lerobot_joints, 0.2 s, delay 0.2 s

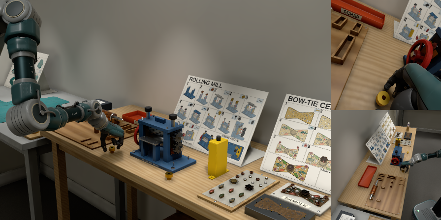R joints -37 13 22 113 4 -47 50, 285 -385 16, 16 13 -98, 61 -79 0, 25, tips 15 19 124, 15 75 125, 6 43 75, -9 40 66, -21 39 60. Torso joints 892. Base. Camera -1207 -813 648, 95 13 -29, 14 -99 0
{"j1.pos": -37.0, "j2.pos": 12.8, "j3.pos": 21.9, "j4.pos": 113.1, "j5.pos": 4.0, "j6.pos": -46.6, "j7.pos": 50.4, "grip.pos": 26, "thumb_x.pos": 15.3, "thumb_y.pos": 18.7, "thumb_z.pos": 124.4, "index_x.pos": 15.0, "index_y.pos": 74.6, "index_z.pos": 125.0, "middle_x.pos": 6.1, "middle_y.pos": 43.4, "middle_z.pos": 74.6, "ring_x.pos": -9.5, "ring_y.pos": 39.9, "ring_z.pos": 66.1, "little_x.pos": -21.4, "little_y.pos": 38.7, "little_z.pos": 59.6, "t1.pos": 892.1, "forward.pos": 0.0, "left.pos": 0.0, "turn_left.pos": 0.0}

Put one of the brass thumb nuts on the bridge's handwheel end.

{"j1.pos": -37.0, "j2.pos": 12.8, "j3.pos": 21.9, "j4.pos": 113.1, "j5.pos": 4.0, "j6.pos": -46.7, "j7.pos": 50.4, "grip.pos": 17, "thumb_x.pos": 15.4, "thumb_y.pos": 25.2, "thumb_z.pos": 124.4, "index_x.pos": 15.1, "index_y.pos": 69.0, "index_z.pos": 125.0, "middle_x.pos": 6.0, "middle_y.pos": 43.5, "middle_z.pos": 74.8, "ring_x.pos": -9.5, "ring_y.pos": 39.9, "ring_z.pos": 66.1, "little_x.pos": -21.3, "little_y.pos": 38.6, "little_z.pos": 59.6, "t1.pos": 892.1, "forward.pos": -0.1, "left.pos": 0.0, "turn_left.pos": 0.0}
